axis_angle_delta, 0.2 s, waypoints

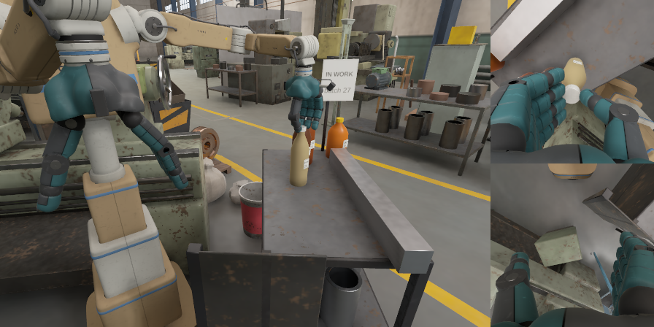R 651 7 339, 0 0 -100, 0 100 0, 156, tips 0 -96 181, 43 93 184, 14 93 184, -14 93 184, -43 93 184. L 369 673 255, -1 6 -100, 37 -93 -6, 24, tips 0 27 180, 43 -23 183, 14 -23 183, -14 -23 183, -43 -23 183. Camera 1091 -8 539, -78 47 -42, 52 85 -2

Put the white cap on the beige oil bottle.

right position: 0.0 0.0 0.0
left position: 0.0 0.1 -0.1; gripper: 2.2; thumb: 0.0 0.1 0.0; index: 0.0 0.1 0.0; middle: 0.0 0.1 0.0; ring: 0.0 0.1 0.0; little: 0.0 0.1 0.0
